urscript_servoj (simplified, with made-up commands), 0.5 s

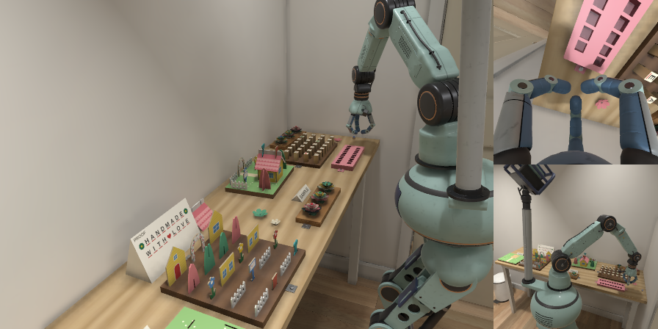R joints 55 43 94 9 39 -55, 295 -447 72, 0 0 -100, 99 -11 0, 17, tips 0 -16 133, 15 8 133, -14 8 132. Torso joints 291. Base. Camera -5 1153 616, 43 -81 -39, -89 -45 -5
servoj([0.9556, 0.7446, 1.6466, 0.1529, 0.6834, -0.9606])
rq_move(224)
set_thumb([0.000, -0.016, 0.133])
set_index([0.015, 0.008, 0.133])
set_middle([-0.014, 0.008, 0.132])
set_torso([0.291])
set_base([0.000, 0.000, 0.0000])

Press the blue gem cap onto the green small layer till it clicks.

servoj([0.9548, 0.7404, 1.6530, 0.1523, 0.6798, -0.9594])
set_index([0.014, 0.009, 0.132])
set_middle([-0.014, 0.009, 0.132])
set_base([-0.003, -0.039, -0.0004])
